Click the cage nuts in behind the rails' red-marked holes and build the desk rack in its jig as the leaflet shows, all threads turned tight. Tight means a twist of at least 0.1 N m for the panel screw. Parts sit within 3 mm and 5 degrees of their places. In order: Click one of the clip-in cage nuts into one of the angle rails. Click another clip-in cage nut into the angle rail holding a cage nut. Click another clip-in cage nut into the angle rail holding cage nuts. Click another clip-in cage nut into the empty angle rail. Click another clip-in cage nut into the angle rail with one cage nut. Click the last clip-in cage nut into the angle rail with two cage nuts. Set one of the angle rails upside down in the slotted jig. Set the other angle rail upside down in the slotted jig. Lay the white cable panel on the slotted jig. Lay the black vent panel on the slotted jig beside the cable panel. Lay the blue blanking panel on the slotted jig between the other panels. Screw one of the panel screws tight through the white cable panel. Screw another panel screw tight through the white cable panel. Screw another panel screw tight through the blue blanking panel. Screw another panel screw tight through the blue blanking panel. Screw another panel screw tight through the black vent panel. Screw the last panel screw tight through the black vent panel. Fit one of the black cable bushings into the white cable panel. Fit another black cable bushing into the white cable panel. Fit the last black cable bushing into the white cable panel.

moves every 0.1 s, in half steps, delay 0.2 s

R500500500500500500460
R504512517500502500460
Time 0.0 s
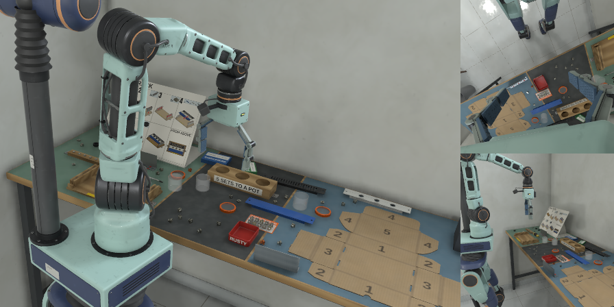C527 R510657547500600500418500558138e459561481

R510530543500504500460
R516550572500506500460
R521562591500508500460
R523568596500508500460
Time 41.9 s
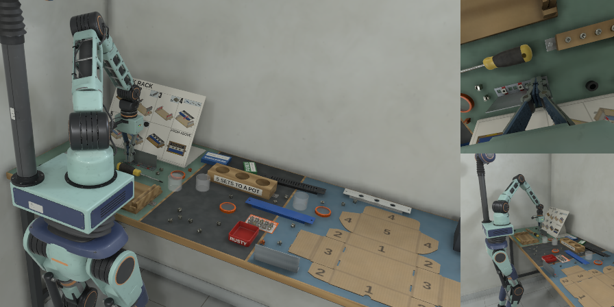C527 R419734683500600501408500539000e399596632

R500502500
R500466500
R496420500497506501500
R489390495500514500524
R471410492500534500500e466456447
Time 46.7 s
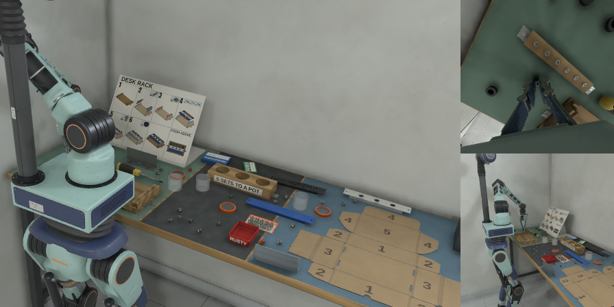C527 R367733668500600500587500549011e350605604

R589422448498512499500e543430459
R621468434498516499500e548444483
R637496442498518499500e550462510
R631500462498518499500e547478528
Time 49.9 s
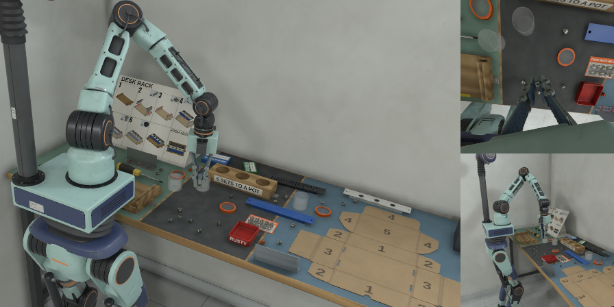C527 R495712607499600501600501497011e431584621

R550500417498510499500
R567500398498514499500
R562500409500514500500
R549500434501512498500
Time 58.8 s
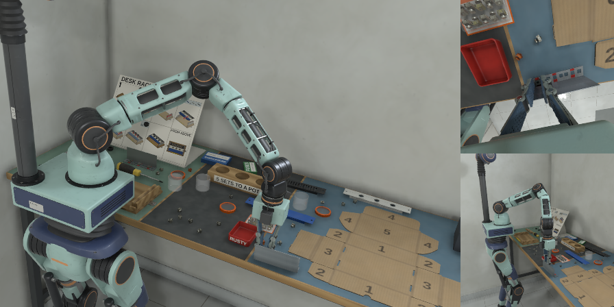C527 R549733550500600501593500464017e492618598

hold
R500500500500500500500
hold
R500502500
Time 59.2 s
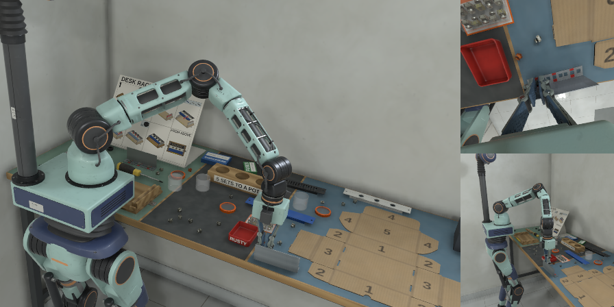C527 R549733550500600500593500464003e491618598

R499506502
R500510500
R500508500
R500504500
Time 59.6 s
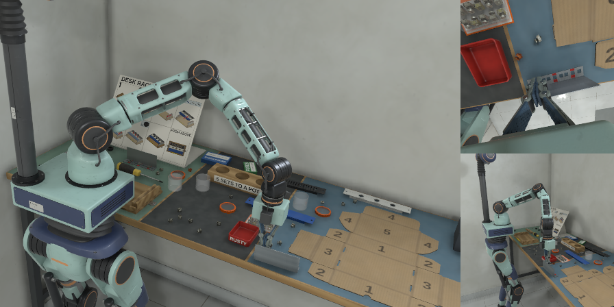C527 R549734550500600500593500464000e492618598

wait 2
R500512500
R500522500
R500530500
R500536500
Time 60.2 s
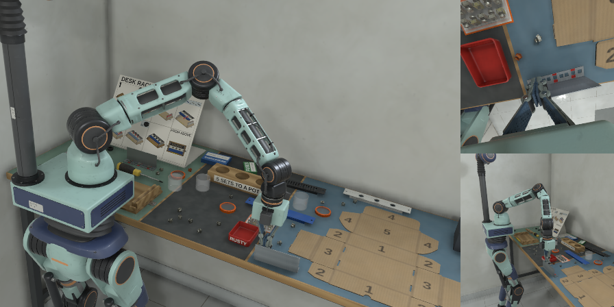C527 R549734550500600500593500464000e492619598

R500536500
hold
hold
R500502500
R502462501
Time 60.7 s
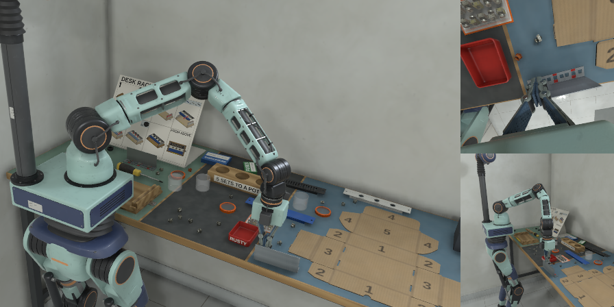C527 R549734550501600500593499464000e492619598

R501414507500498500500
R500386520500496500518
R508410558502488501500e462460529
R516444596501480503500
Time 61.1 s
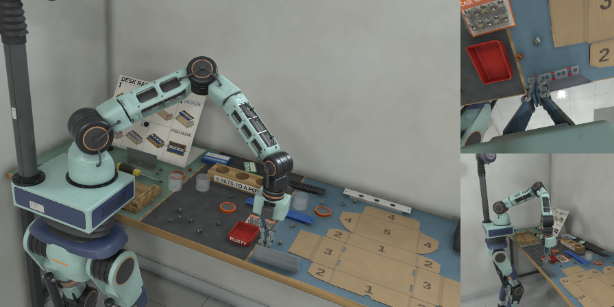C527 R550726550501600500594499465000e489613598

R519474621499476502500
R520492623500474500500
R519502614500476500500
R518502603500478500500
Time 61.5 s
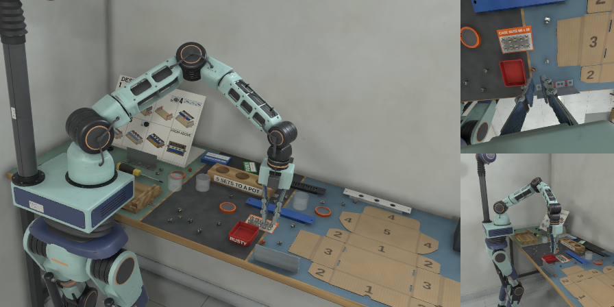C527 R553711572500600500598500480018e480608608

R513500577500484500500
R510500558502488501500
R510502569502486501500e493518521
R515502595501480498500
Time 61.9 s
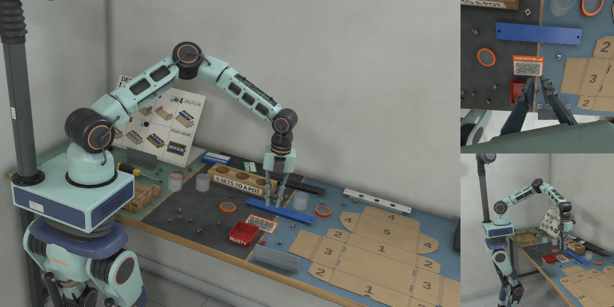C527 R556711590500600499600500493018e477609613

R519502614501476498500
R521502621500474500500
R520516612500476500500
R515532599502480501500
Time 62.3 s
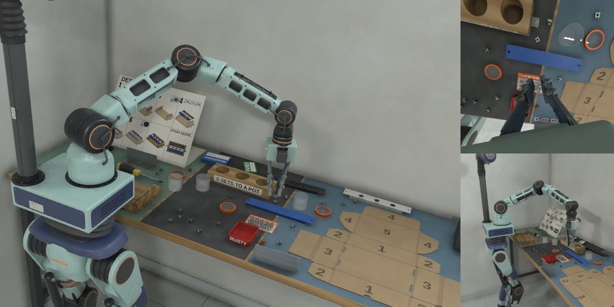C527 R559712609500600500600500507018e476614618

R511552567503486499500
R508566534503492499500
R504570512e508544508
R502560501
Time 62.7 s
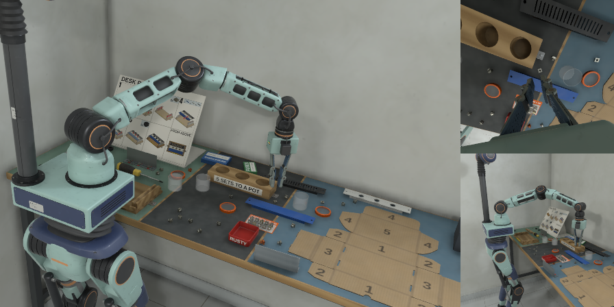C527 R562718630500600499598500522018e478624621

R500536500501500498500
R500512500
hold
R501500498
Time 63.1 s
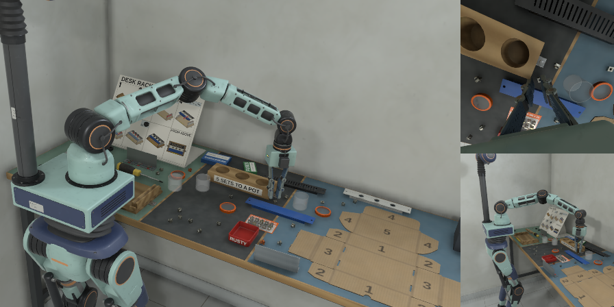C527 R562730632500600500597500523018e480631622

hold
hold
hold
R506510500500498500500
R510520502500496500500
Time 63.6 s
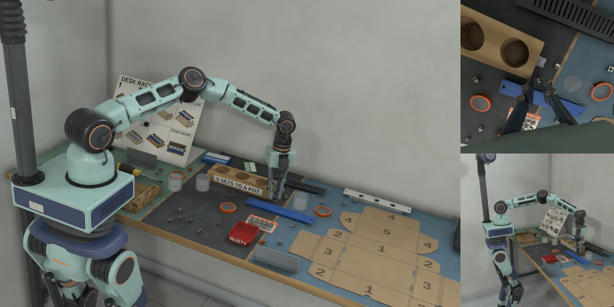C527 R562730632500600500597500523018e480631622

R508526501
R502524501500498500500
R499514502
hold
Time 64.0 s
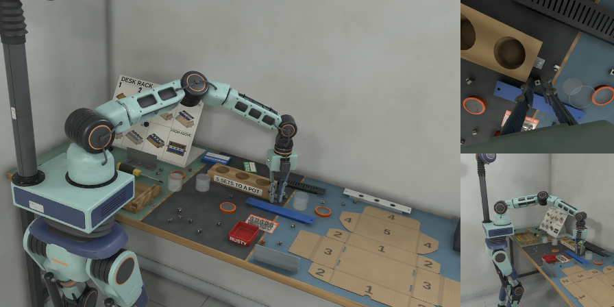C527 R564735632500600500597500525018e482635621

R500504500
R500504500500500500491
R500504500500500500491
R500504500500500500491
R502502501500500500488
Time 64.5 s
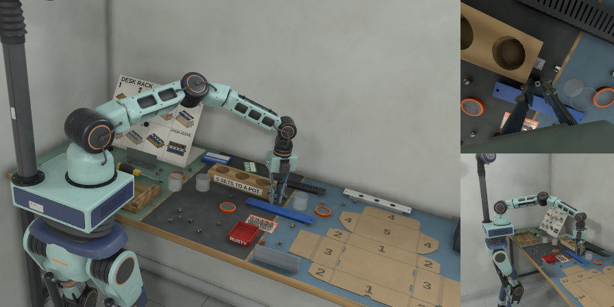C527 R564735632500600500597500526012e482635621

hold
R500502500
hold
hold
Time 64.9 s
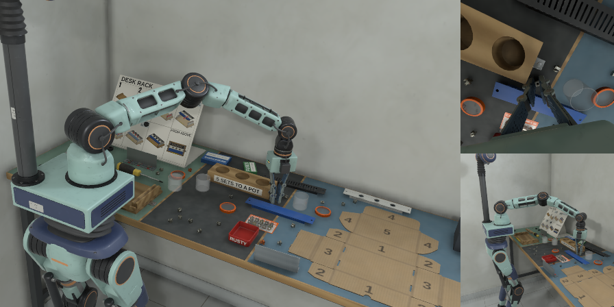C527 R564735632500600500597500526011e482636621

R500466500
R499428497
R500398485500504500500
R498394464499508502500
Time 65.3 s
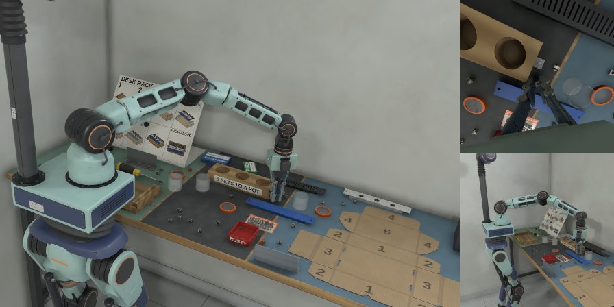C527 R564731632500600500597500526011e482634621

R498424428499516502500
R495458392500522500500e496456483
R496488375500526500500
R495496377497526501500
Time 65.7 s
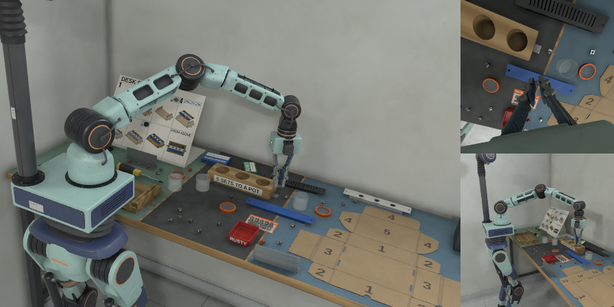C527 R563712621500600500599500517011e479620618

R495500387497524501500
R495500407498520499500
R497500429500516500500
R497500440499514502500
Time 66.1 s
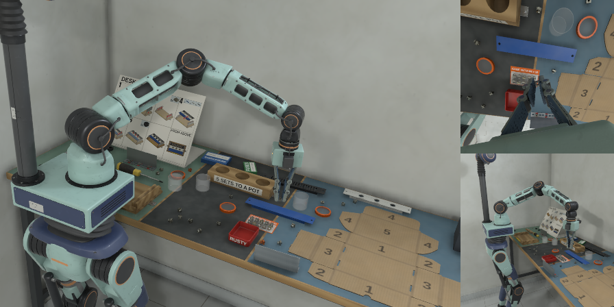C527 R562711595500600500600500499011e480614613

R496502420497516501500
R496502394498522499500e520498467
R495500377500526500500e527500457
R495502377500526500500e531504452
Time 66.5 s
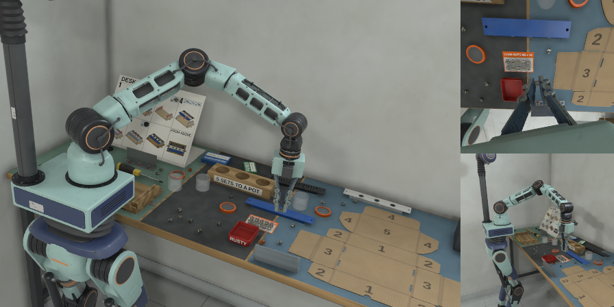C527 R562712576500600500599500484011e485612605

R495518392500524500500
R496540412498520499500
R497558440498512499500
R499568471500506500500
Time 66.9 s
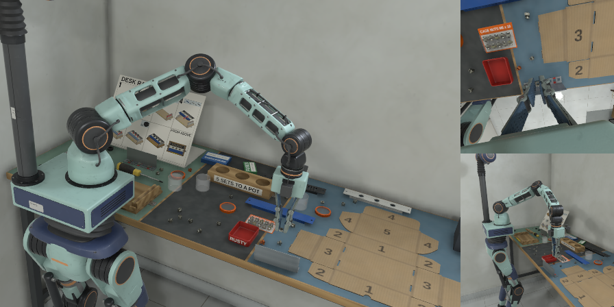C527 R561714554500600500595500468011e490613597

R499568491
R501562498
R500536500
R500512500
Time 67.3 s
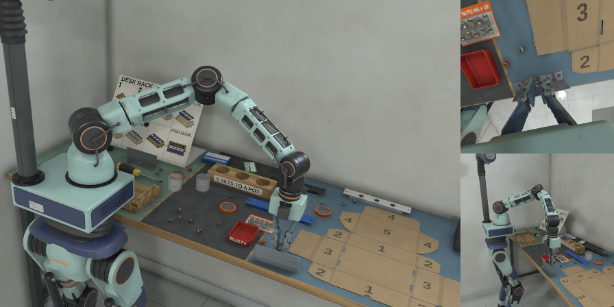C527 R561728548500600500593501464011e495620593

R499500502
hold
hold
hold
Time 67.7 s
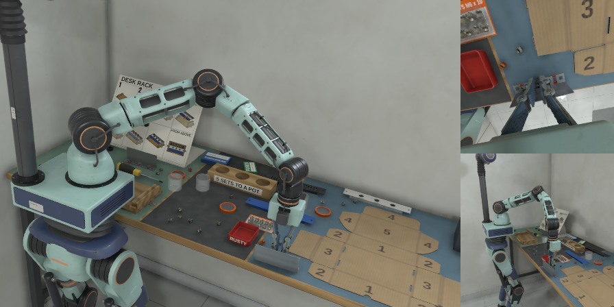C527 R560731548500600500593500464011e496623592

hold
R497510492500498500500
R495520485
R496522488
R498516495
R500508500498498499500
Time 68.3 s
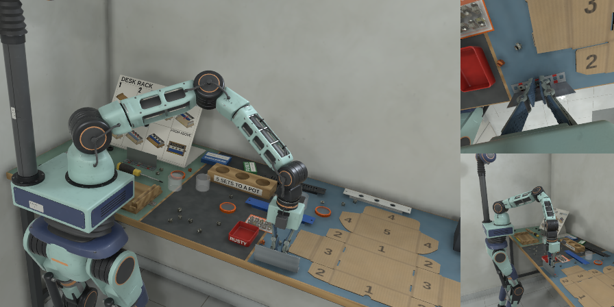C527 R560734546500600500594500465011e496624591

R500504500
hold
hold
R500502500
hold
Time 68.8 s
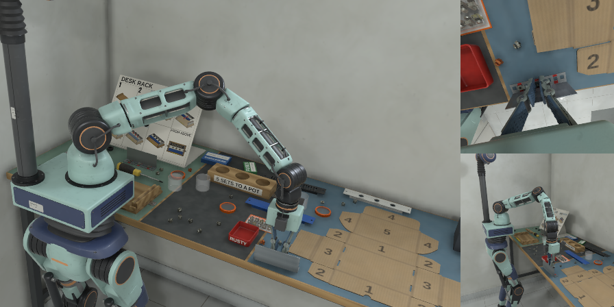C527 R560735546500600500594500466011e497624591

hold
R500502500500500500510
R500502500500500500506e500506506
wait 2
R497500501
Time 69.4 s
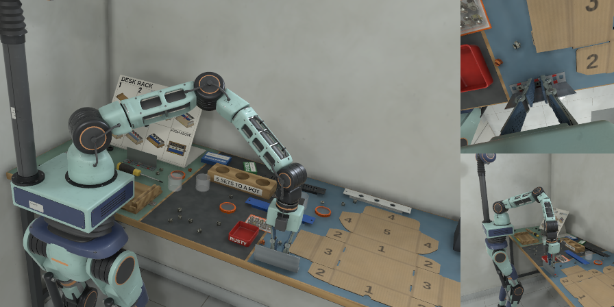C527 R560735546500600500594500466017e497625592

R497492501
R500486500500502500500
R501486498
hold
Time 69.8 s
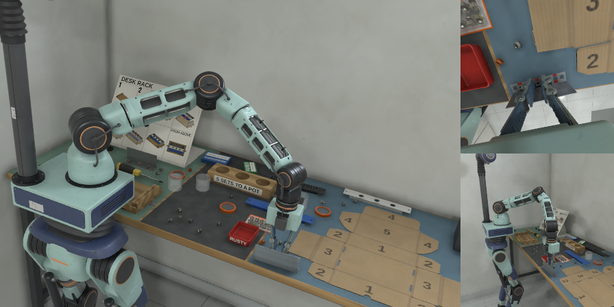C527 R560734546500600500594500466017e496624592

hold
R500500500500500500483
hold
hold
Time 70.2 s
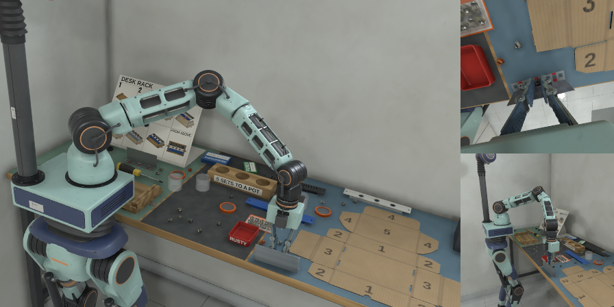C527 R560733546500600500594500465017e496623592

hold
hold
R500506500
R500510500
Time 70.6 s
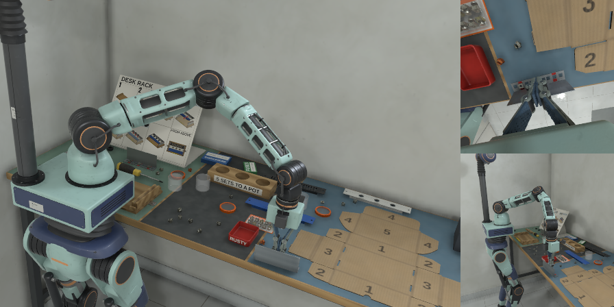C527 R560733546500600500594500465000e496623592

R500508500
hold
hold
R500512500
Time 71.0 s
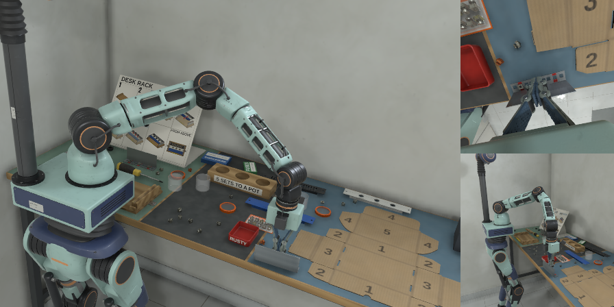C527 R560734546500600500594500465000e496624592

R500520500
R500528500
R502534501
R502534501
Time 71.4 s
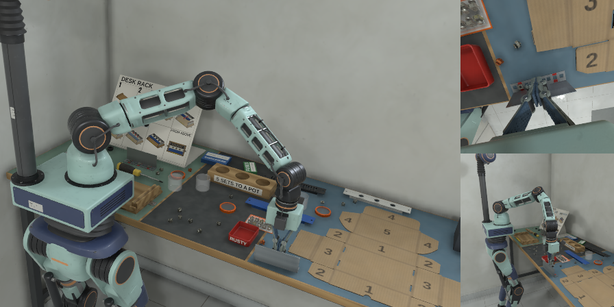C527 R559734546501600500594499465000e497624592

hold
hold
R502504501
R502468501
R502422501
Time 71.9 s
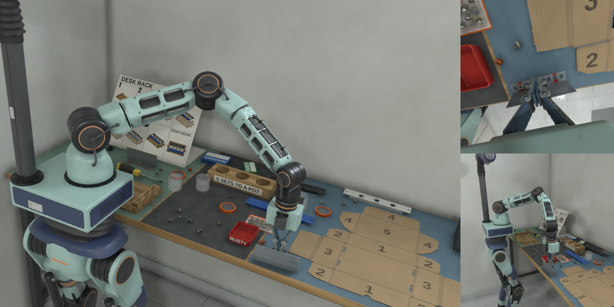C527 R560734546501600500594499465000e497625592

R498390499e477448508
R498402499
R500426500
R500460500
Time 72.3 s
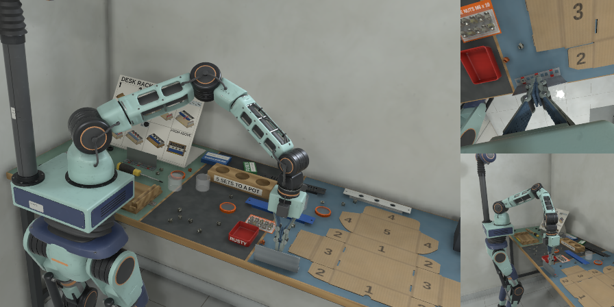C527 R560720546501600500594499465000e493617593

hold
R500500500499500502500
hold
hold
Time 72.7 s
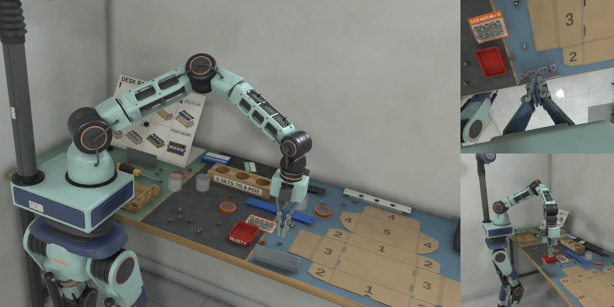C527 R560710546501600500594499465000e491612593

R500502500 B500498500
B500494500
B500490500
B500485500
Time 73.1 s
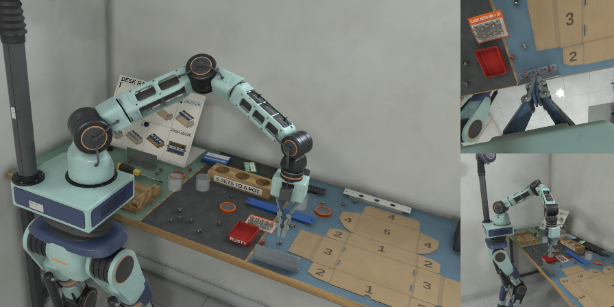C527 R560710546500600499594500465000e492612592

B500482500
B500478500
B500475499
B501472499
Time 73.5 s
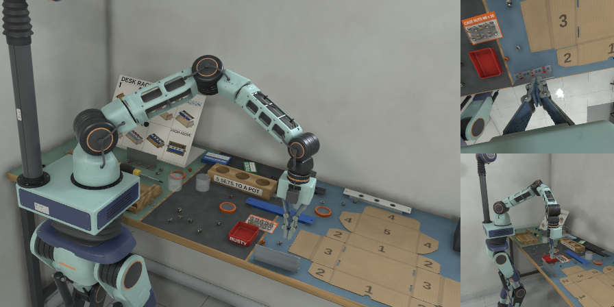C527 R565710543500600500594500465000e497612590

B501469500
B500467500
B500465499
B500463499
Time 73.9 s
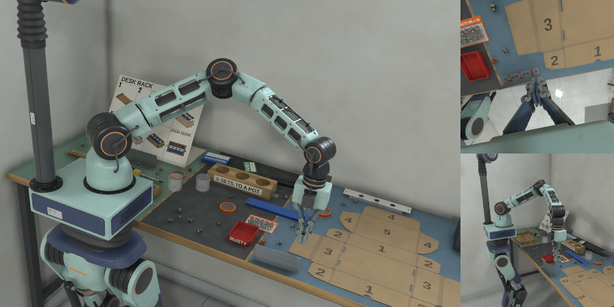C527 R576710539500600500594500465000e508612586

B501463500
B501462500
B500462500
B500462499
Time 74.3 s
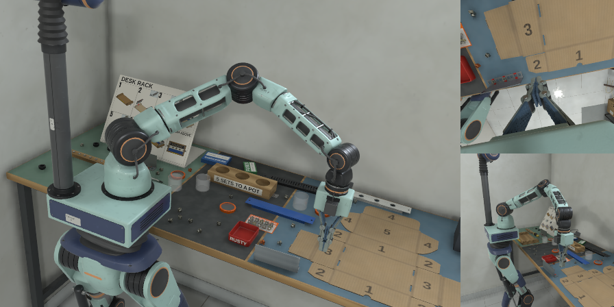C527 R591710532500600500594500465000e522612579

B500463499
B501464499
B501465500
B500467500
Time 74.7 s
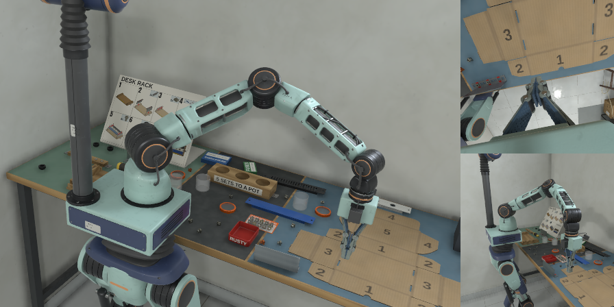C527 R606710526500600500593500464000e537612573

B500471500
B500474500
B500477500
B500480499
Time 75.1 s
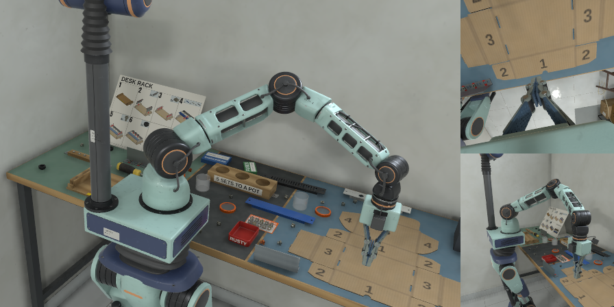C527 R619710520500600500593500464000e551612567

B501483499
B501487500
B500492500
B500496500
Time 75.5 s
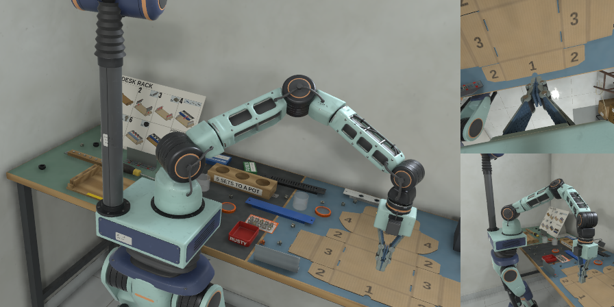C527 R627710516500600500593500464000e559612564

hold
hold
hold
hold
